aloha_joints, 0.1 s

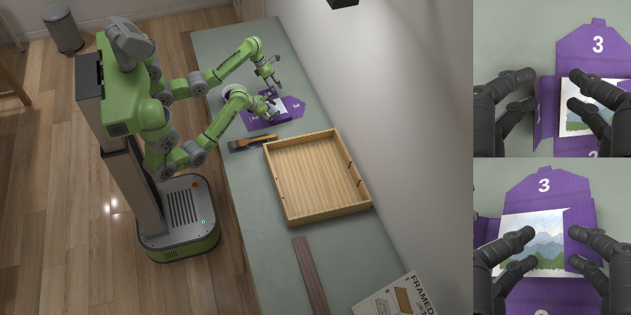R joints -28 -15 70 68 144 93 -92, 598 36 49, 68 21 -70, 9 -98 -20, 34, tips 18 -25 147, 18 25 146, -18 26 147, -18 -25 147. L joints 2 9 69 46 56 -126 144, 648 167 72, 39 -19 -90, 7 -97 23, 34, tips 18 25 147, 18 -25 147, -18 -24 146, -18 25 146. Torso joints 536. Base. Camera 198 -1199 1429, 10 59 -80, 97 -25 -7
[0.033, 0.158, 1.212, 0.798, 0.981, -2.202, 2.514, 0.27, 0.018, 0.025, 0.147, 0.018, -0.025, 0.147, -0.018, -0.024, 0.146, -0.018, 0.025, 0.146, -0.483, -0.264, 1.216, 1.186, 2.519, 1.617, -1.600, 0.27, 0.018, -0.025, 0.147, 0.018, 0.025, 0.146, -0.018, 0.026, 0.147, -0.018, -0.025, 0.147, 0.536, 0.000, 0.000, 0.000]

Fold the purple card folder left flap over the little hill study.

[0.055, 0.154, 1.207, 0.798, 0.990, -2.194, 2.494, 0.27, 0.018, 0.025, 0.147, 0.018, -0.025, 0.147, -0.018, -0.017, 0.145, -0.018, 0.025, 0.147, -0.480, -0.262, 1.205, 1.183, 2.532, 1.605, -1.594, 0.27, 0.018, -0.025, 0.147, 0.018, 0.025, 0.146, -0.018, 0.033, 0.149, -0.018, -0.025, 0.147, 0.536, 0.000, 0.000, 0.000]
